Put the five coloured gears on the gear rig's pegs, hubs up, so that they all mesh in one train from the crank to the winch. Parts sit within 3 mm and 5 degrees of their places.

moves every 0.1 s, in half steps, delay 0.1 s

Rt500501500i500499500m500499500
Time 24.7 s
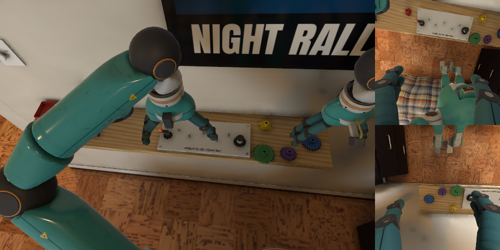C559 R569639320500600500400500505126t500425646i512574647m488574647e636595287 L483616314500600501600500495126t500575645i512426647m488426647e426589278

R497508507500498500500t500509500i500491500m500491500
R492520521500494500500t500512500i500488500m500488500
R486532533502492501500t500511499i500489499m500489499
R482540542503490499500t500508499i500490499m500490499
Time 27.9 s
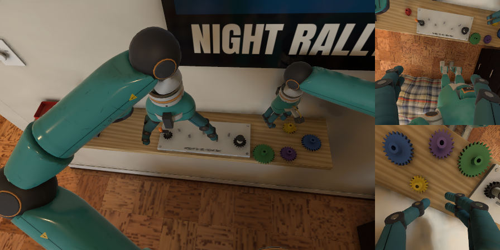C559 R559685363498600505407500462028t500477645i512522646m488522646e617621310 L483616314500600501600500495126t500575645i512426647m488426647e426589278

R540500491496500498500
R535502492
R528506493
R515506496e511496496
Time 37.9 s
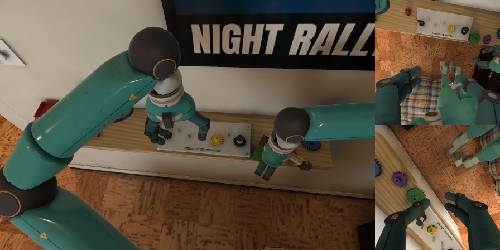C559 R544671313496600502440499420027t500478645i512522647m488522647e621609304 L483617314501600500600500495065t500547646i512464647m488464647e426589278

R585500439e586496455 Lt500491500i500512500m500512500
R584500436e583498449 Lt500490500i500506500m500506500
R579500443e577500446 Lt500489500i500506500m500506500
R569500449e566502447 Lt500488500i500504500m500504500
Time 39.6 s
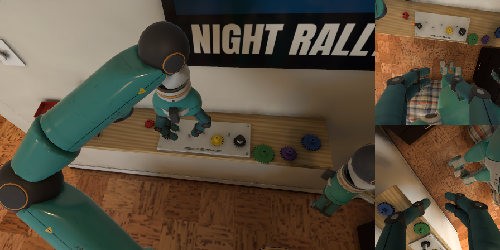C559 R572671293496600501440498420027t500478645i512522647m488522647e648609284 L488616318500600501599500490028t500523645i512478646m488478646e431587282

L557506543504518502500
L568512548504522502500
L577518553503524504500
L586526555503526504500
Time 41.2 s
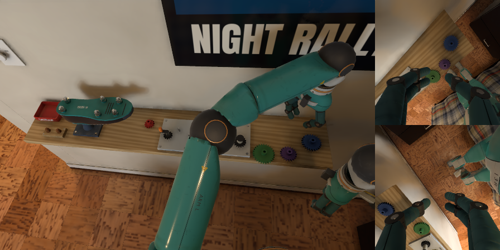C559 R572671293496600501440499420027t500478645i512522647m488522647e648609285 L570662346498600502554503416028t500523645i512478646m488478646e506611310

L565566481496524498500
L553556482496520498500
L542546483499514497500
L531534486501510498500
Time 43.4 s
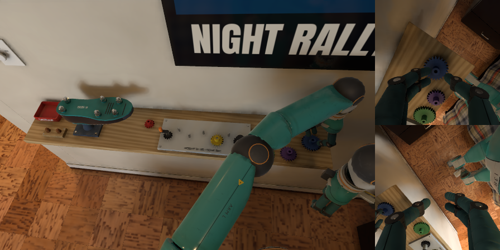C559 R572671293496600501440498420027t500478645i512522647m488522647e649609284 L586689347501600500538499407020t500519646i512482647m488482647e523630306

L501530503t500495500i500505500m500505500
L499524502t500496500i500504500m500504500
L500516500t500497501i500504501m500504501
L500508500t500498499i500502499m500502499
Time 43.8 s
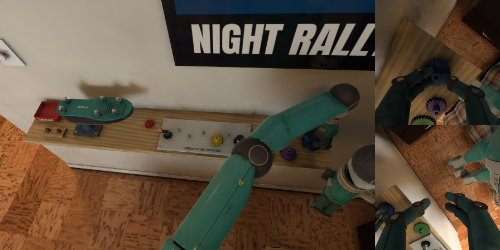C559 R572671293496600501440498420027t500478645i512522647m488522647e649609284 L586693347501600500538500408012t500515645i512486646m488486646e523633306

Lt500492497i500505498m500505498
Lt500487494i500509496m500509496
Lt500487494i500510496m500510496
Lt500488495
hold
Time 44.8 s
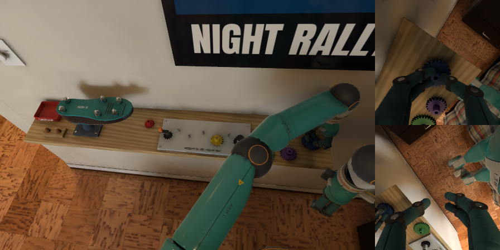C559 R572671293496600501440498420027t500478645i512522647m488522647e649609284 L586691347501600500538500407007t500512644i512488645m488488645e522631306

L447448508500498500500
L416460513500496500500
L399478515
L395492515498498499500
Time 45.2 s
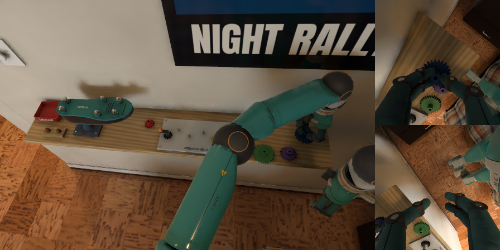C559 R572671293496600501440498420027t500478645i512522647m488522647e649609284 L572681349501600501540500408007t500512644i512488645m488488645e503621315

L395500515497496501500
L392500516
L395500515499498502500
L395500515500496500500
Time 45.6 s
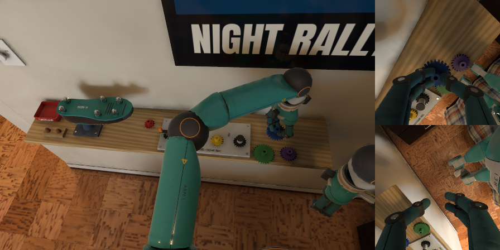C559 R572671293496600501440498420027t500478645i512522647m488522647e649609284 L549681353501600500541500409007t500512644i512488645m488488645e480619318

L395500515
L392500516497498501500
L395500515497498501500
L395500515499496502500e419494479
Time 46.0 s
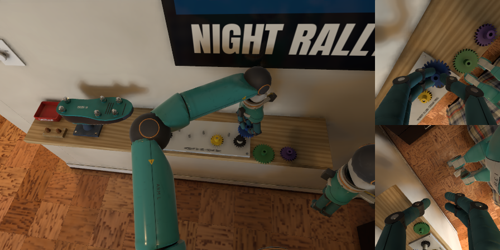C559 R572671293496600501440498420027t500478645i512522647m488522647e649609284 L526681356501600500543499410007t500512644i512488645m488488645e460619317

L395500515
L395500515500498500500
L394500517500496500500
L394498517
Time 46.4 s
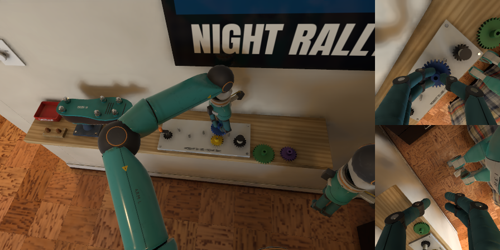C559 R572671293496600501440498420027t500478645i512522647m488522647e649609284 L503681359501600500545500411007t500512644i512488645m488488645e443619311

L395500515499498502500
L397502515499496502500e449500468
L409506514e459500474
L423510512500498500500e467502477
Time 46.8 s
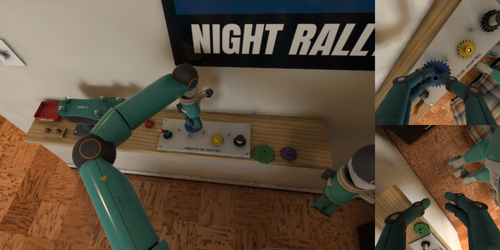C559 R572671293496600501440498420027t500478645i512522647m488522647e649609284 L480681363500600500548500412007t500512644i512488645m488488645e432620304

L452516508500498500500e479508488
L476520504
L490514502
R500500500
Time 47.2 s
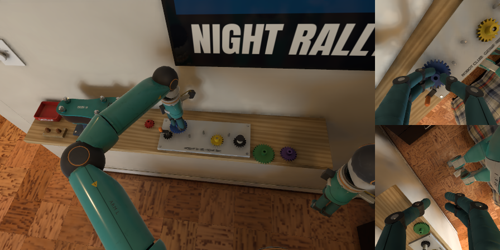C559 R572671293496600501440498420027t500478645i512522647m488522647e649609284 L470685364501600500549500413007t500512644i512488645m488488645e429622303

hold
hold
L503502499
L504502497500504500500
L502506496500506500500
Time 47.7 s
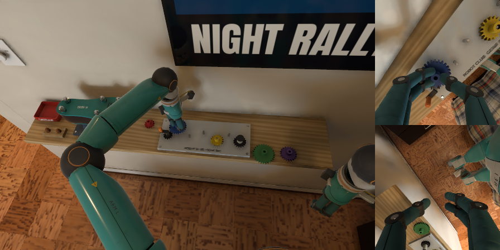C559 R572671293496600501440498420027t500478645i512522647m488522647e648609284 L471685364500600500548500413007t500512644i512488645m488488645e429622303

L501508498500504500500
L500510500
L500512500
L500512500
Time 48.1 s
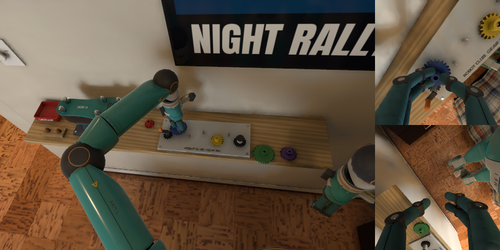C559 R572671293496600501440498420027t500478645i512522647m488522647e648609284 L471687364500600500546500411007t500512644i512488645m488488645e428623303

L500512500
L500512500
L500512500
L500512500
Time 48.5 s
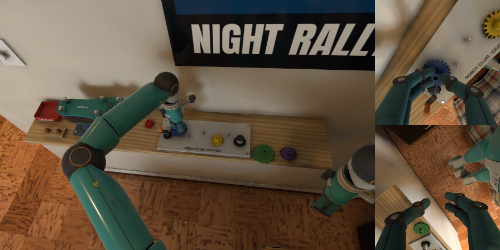C559 R572671293496600501440498420027t500478645i512522647m488522647e648609284 L471690364500600500546500411007t500512644i512488645m488488645e428624303

L500510500
L500508500
hold
hold
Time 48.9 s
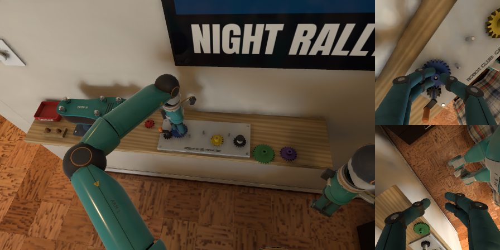C559 R572671293496600501440498420027t500478645i512522647m488522647e648609284 L471691364500600500546500411008t500512644i512488646m488487646e428624303

L500504500t500494498i500505499m500505499
Lt500501500i500501500m500501500
Lt500502500i500498500m500498500
L500502500t500503500i500497500m500497500
L500494500t500503500i500496500m500496500
L500482500t500507500i500493500m500493500
L496460503500502500500t500507501i500493501m500493501
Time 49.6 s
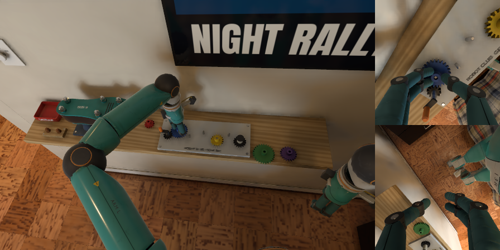C559 R572671293496600501440498420027t500478645i512522647m488522647e648609284 L471690364500600500546500411016t500517644i512483645m488483645e428624303

L487442505499502502500i500495501m500495501
L468442511498504504500t500503501
L448452519497504505500
L434470526497504505500
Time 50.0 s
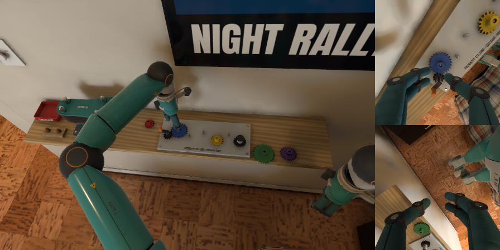C559 R572671293496600501440498420027t500478645i512522647m488522647e648609284 L464678366498600499544500410026t500522645i512479646m488478646e428620302

L426486529497504505500t500501500e503494499
L424500528497506505500
L427508527497506505500
L438528523497504505500
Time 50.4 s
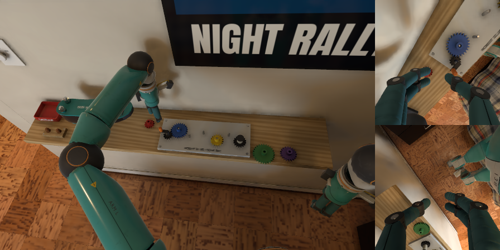C559 R572671293496600501440498420027t500478645i512522647m488522647e648609284 L448677372495600497540499409027t500523645i512479646m488478646e429621303

L451542518500504504500
L472542511500504504500
L489532504500504504500
L500518500
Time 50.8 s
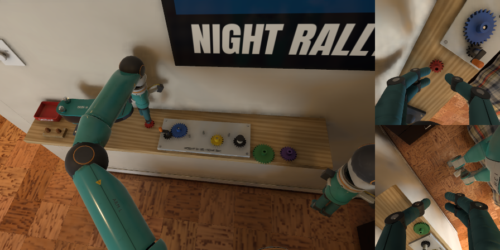C559 R571671293496600501440498420027t500478645i512522647m488522647e649609284 L441685375492600496538499407027t500523645i512479646m488478646e429625304

hold
L500502500
hold
L500500500
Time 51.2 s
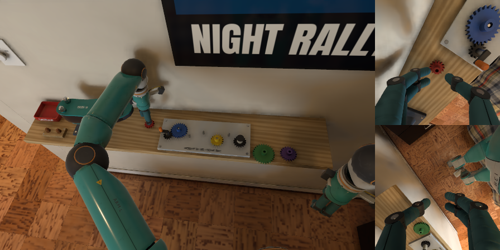C559 R572671293496600501440498420027t500478645i512522647m488522647e649609284 L441686375491600496538500407027t500523645i512479646m488478646e429625304

hold
L500506500t500492500i500508500m500508500
L501518498t500498500i500501500m500501500
L501528498t500493498i500505499m500505499
L500530500t500495500i500505500m500505500
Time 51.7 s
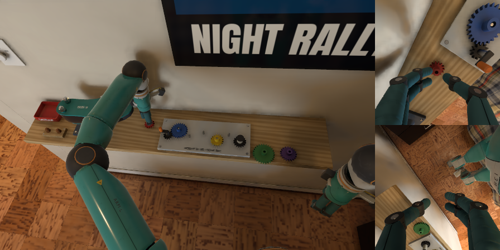C559 R572671293496600501440498420027t500478645i512522647m488522647e649609284 L441689374491600496538500407019t500518645i512482646m488482646e429627304

L500526500t500496500i500504500m500504500
L501518498t500497501i500504500m500504500
L501512498t500499500i500502500m500502500
Lt500493497i500505498m500506498
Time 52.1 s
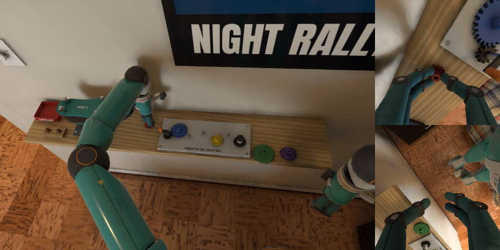C559 R572671293496600501440498420027t500478645i512522647m488522647e648609284 L441693374491600497538500407010t500514645i512487646m488486646e428628304

Lt500488494i500508497m500509496
Lt500487494i500509497m500510496
hold
hold
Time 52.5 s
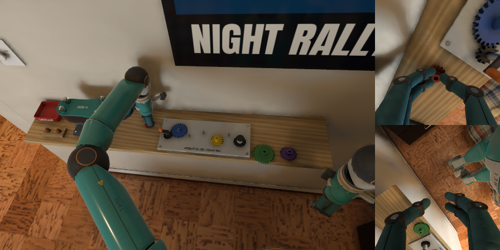C559 R572671293496600501440498420027t500478645i512522647m488522647e648609285 L441694374491600497538500407006t500512644i512489645m488488645e428628304

L498494499
L498480499
L502458501500504500500
L507440499500508500500
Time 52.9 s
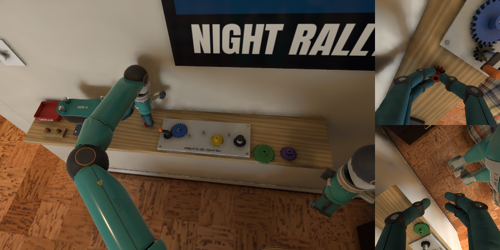C559 R571671293496600501440498420027t500478645i512522647m488522647e648609285 L441689374491600497536500407006t500512644i512489646m488488646e428627304

L523430489500510500500
L543432481498514499500
L565452472497516501500e505470494
L579474465499516502500e504476495
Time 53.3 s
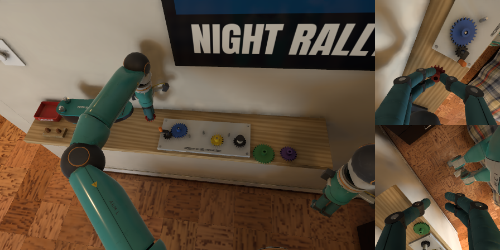C559 R571671293496600501440498420027t500478645i512522647m488522647e648609284 L450676370491600497527500404006t500512644i512489646m488488646e429620302

L585490462500514500500e505482498
L587500462499514497500
L587504462498514499500
L585512463500516500500
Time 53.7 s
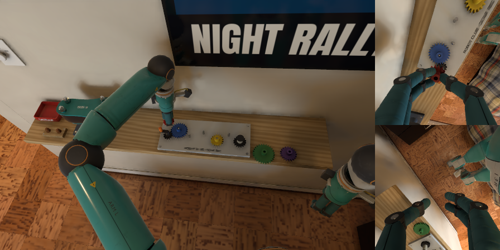C559 R571671293496600501440498420027t500478645i512522647m488522647e648609284 L469675362490600498516500401006t500512644i512489646m488488646e431618303

L569528469500516500500
L549542477498514499500
L526542488498512499500
L511532496499510497500
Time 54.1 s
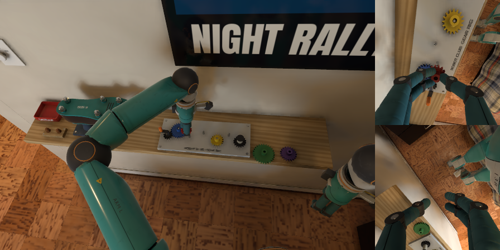C559 R572671293496600501440498420027t500478645i512522647m488522647e648609284 L480682357490599499505500400006t500512644i512489646m488488646e433620305

L503518499
L500506500
Li500509496
hold
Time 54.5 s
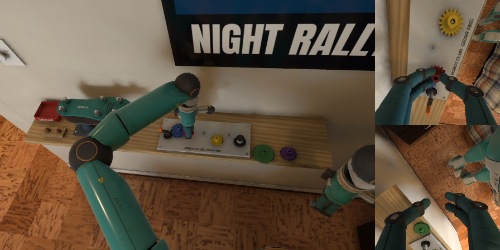C559 R572671293496600501440498420027t500478645i512522647m488522647e648609284 L481685357491600499503499400006t500512644i512489645m488488646e433621306

hold
L500502500503498499500
L500504500505498498500
L500508500
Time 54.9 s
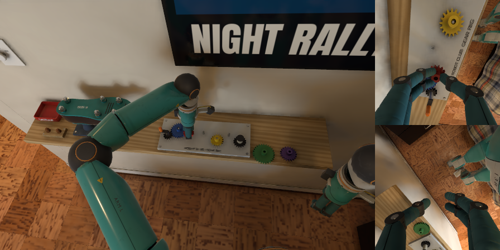C559 R572671293496600501440498420027t500478645i512522647m488522647e648609284 L481685357491600501504501400006t500512644i512489645m488488646e432621305

L500510500
L500512500e500500500
L500512500e500500500
L500512500
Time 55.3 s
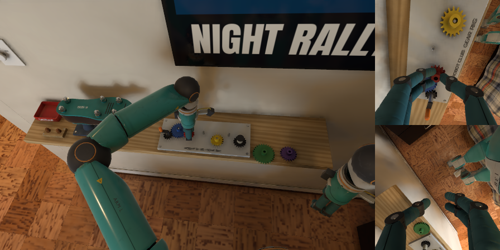C559 R572671293496600501440498420027t500478645i512522647m488522647e648609284 L481687357492600501504502400006t500512644i512489645m488488646e432621305

L500514500
L500512500
L500512500
L500512500
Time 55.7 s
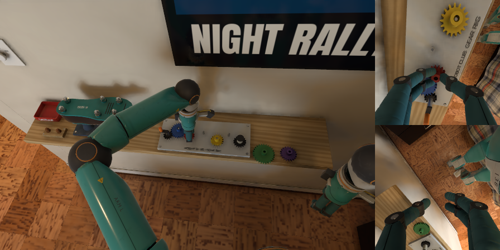C559 R572671293496600501440498420027t500478645i512522647m488522647e648609284 L481690357492600501504501400006t500512644i512489645m488488646e432623305

L500510500
L500506500
hold
hold
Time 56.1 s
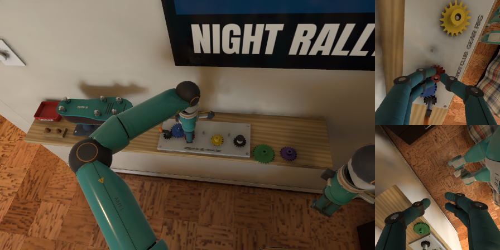C559 R572671293496600501440498420027t500478645i512522647m488522647e648609284 L481691357492600501504502400006t500512644i512489645m488488646e432623305

L500504500t500495498i500504499m500505498
Lt500499500i500500501m500501500
Lt500501500i500498500m500498500
L500502500t500502500i500497500m500497500
L500494500t500504500i500496500m500496500
L503482499t500508500i500492500m500493500
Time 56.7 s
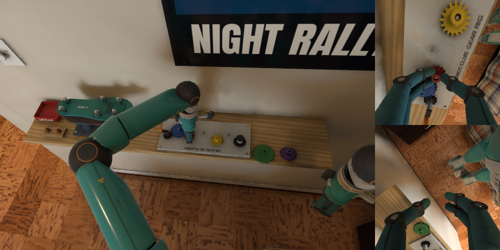C559 R572671293496600501440498420027t500478645i512522647m488522647e648609284 L481691357492600501504502400010t500514644i512487645m488486646e432623306

L515466496t500507501i500492501m500493501
L534458490501502498500t500505501
L561466481499506497500e530478512
L580480477499506497500i500498501
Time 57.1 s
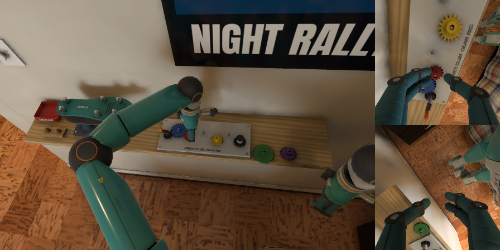C559 R571671293496600501440498420027t500478645i512522647m488522647e648609285 L486684355493600502503502400025t500522645i512480646m488479647e435619307

L590492475499506497500t500501500
L591498473499506497500
L592500471500506496500
L592500471498508495500e557492521
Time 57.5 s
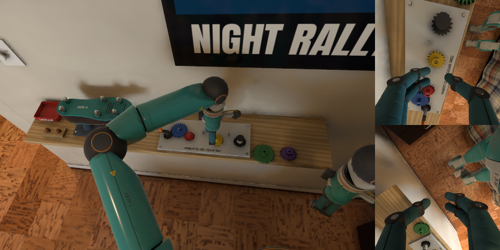C559 R572671293496600501440498420027t500478645i512522647m488522647e648609285 L505682350494600501498501400027t500523645i512478647m488479647e446619312

L589500472497508496500e561494521
L591500473499506497500e564498520
L591498473500506496500
L589502472500506496500
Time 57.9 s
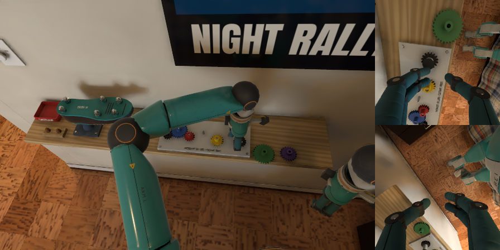C559 R572671293496600501440499420027t500478645i512522647m488522647e648609284 L525682343497600501493500400027t500523645i512478647m488479647e460618316

L581506475499506497500
L570510479499508497500
L546518487500506496500
L523522493499504497500
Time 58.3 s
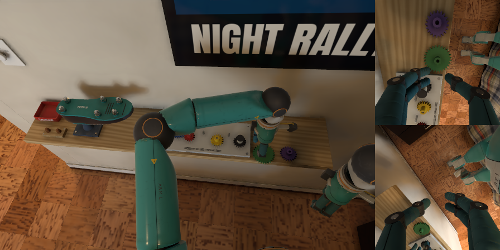C559 R572671293496600501440498420027t500478645i512522647m488522647e648609285 L542684338499600500488500401027t500523645i512478647m488479647e472620318

L508514497499502497500
hold
hold
L499512502t500496500i500504500m500504500
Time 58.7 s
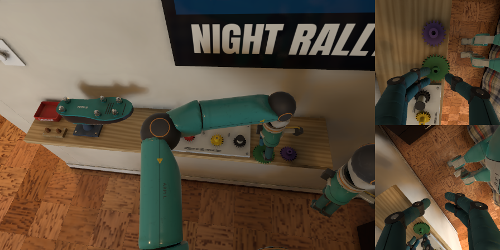C559 R572671293496600501440498420027t500478645i512522647m488522647e648609284 L544686338501600500487500401027t500523645i512478647m488479647e472621319

L501526503t500492500i500508500m500507500
L502532501t500496499i500504499m500504499
L502528501t500498500i500503500m500503500
L502522501t500496500i500505500m500505500
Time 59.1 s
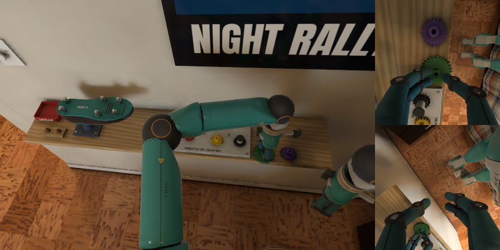C559 R572671293496600501440498420027t500478645i512522647m488522647e648609284 L544691338501600500487500401016t500517645i512484646m488484646e473624320

L500516500i500504500m500504500
L500508500t500496500i500504500m500504500
Lt500496498i500503499m500503499
Lt500491496i500507497m500507497
